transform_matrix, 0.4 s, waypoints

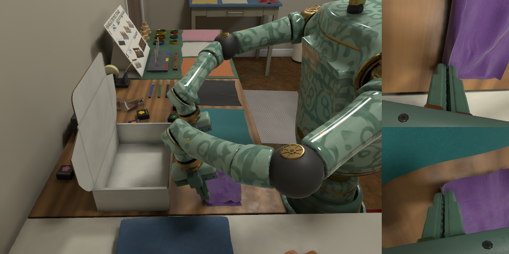R 482 3 24, -29 0 -96, -96 1 29, 2. L 482 218 26, -30 1 -95, -95 2 30, 2. Base. Camera 527 785 648, -1 -82 -57, -100 1 0
right matrix: -0.010 -0.956 -0.292 0.482 -1.000 0.012 -0.004 0.003 0.007 0.292 -0.956 0.024; gripper: 0.002
left matrix: -0.016 -0.954 -0.300 0.482 -1.000 0.015 0.006 0.218 -0.001 0.300 -0.954 0.026; gripper: 0.002
base: 0.000 0.000 0.000

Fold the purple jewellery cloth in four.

right matrix: -0.010 -0.957 -0.291 0.482 -1.000 0.012 -0.004 0.003 0.008 0.291 -0.957 0.025; gripper: 0.012
left matrix: -0.016 -0.954 -0.299 0.483 -1.000 0.015 0.006 0.218 -0.001 0.299 -0.954 0.026; gripper: 0.017
